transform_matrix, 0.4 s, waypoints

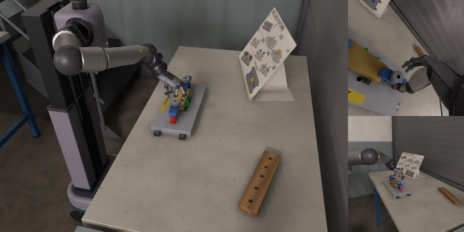R 478 -173 1001, 0 0 -100, 98 -19 0, 41, tips 11 12 104, 21 66 106, 4 65 105, -8 35 49. Base. Camera 749 -1165 1700, -21 76 -61, 97 24 -4
matrix: 0.190 0.982 0.001 0.478 0.982 -0.190 -0.002 -0.173 -0.001 0.001 -1.000 1.001; gripper: 0.041; thumb: 0.011 0.012 0.104; index: 0.021 0.066 0.106; middle: 0.004 0.065 0.105; ring: -0.008 0.035 0.049
base: 0.000 0.000 0.000

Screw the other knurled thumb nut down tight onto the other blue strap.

matrix: 0.146 0.989 0.002 0.453 0.989 -0.146 -0.003 -0.202 -0.003 0.002 -1.000 1.097; gripper: 0.081; thumb: 0.013 -0.010 0.104; index: 0.020 0.088 0.104; middle: 0.005 0.090 0.105; ring: -0.008 0.034 0.055
